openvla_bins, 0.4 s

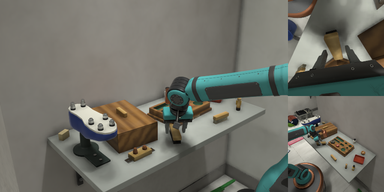R 129 138 1238, -1 69 72, -100 4 -6, 58. Camera 640, -2 -92 -38

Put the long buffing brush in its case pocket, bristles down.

128 129 128 128 128 128 41
